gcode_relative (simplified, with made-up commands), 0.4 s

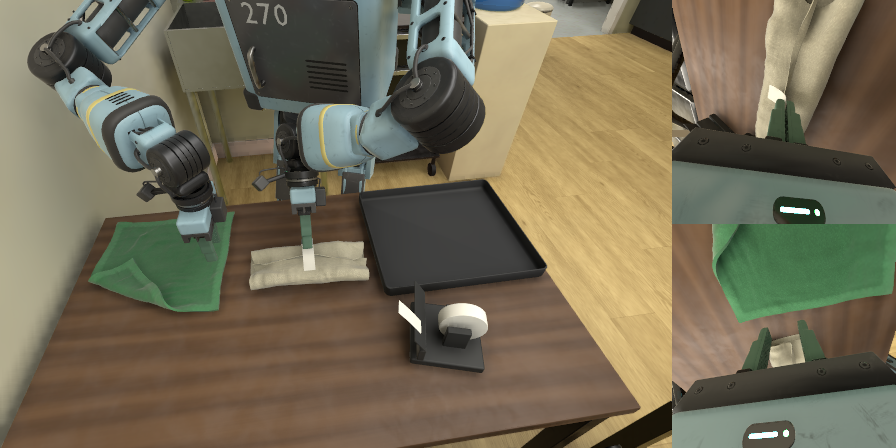R 418 -72 90, 0 -1 -100, -92 -40 1, 38. L 330 93 61, 47 19 -86, -79 -33 -51, 1. Base. Camera 802 310 623, -68 -22 -70, -29 96 -2

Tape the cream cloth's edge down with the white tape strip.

T2 G91 G1 X-0.9 Y0.7 Z-10.8 A-6.0 B13.9 C-0.5 S0.4
